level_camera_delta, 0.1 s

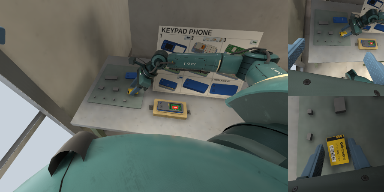R -56 451 396, -57 82 -1, -2 0 100, 44. L -240 67 167, 27 68 68, 94 -3 -35, 110. Base. Head -25 52. Camera 486, 0 79 62, 100 0 0

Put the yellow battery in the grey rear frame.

R500502500 L500500500 B500500500
